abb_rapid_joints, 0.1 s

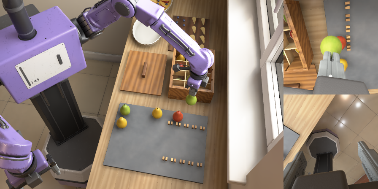R joints 154 4 11 75 21 -97 39, 553 -206 399, 0 0 -100, 0 -100 0, 94. L joints 143 12 -24 88 24 -63 12, 509 463 211, 0 -1 -100, 43 -90 1, 3. Torso joints 811. Base. Camera 929 -111 1205, -45 33 -83, 60 80 -1
T_ROB_R: MoveAbsJ [154.1,4.1,11.4,74.8,20.6,-96.6,39.3], vmax, fine, tool0;
T_ROB_R: g_MoveTo 94.0;
T_ROB_L: MoveAbsJ [143.0,12.5,-24.4,88.1,24.0,-62.9,11.5], vmax, fine, tool0;
T_ROB_L: g_MoveTo 3.3;
Set_torso [811.3];
Set_base [0.0,0.0,0.0];

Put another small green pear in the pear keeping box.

T_ROB_L: MoveAbsJ [141.0,19.4,-31.5,82.2,25.0,-64.9,14.9], vmax, fine, tool0;
T_ROB_L: g_MoveTo 6.2;
